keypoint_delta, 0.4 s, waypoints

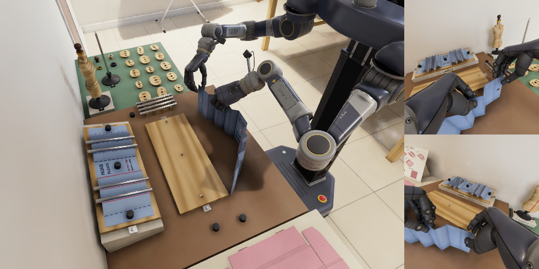R -17 657 854, 17 88 -45, -84 -11 -53, 17, tips 15 31 124, 21 62 126, 4 62 125, -13 63 122, -27 65 110. L 57 656 771, -26 88 39, 92 10 39, 0, tips 14 -38 124, 21 -50 125, 4 -52 124, -13 -47 121, -27 -49 109. Base. Camera 790, -1 74 67, 100 1 0

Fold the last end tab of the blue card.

R500500499497499500504500504t500501500i500498499m500500500r500498500l500498500 L501500500498500501498500501t501491498i500504499m500502499r500500500l500500500 B500499500
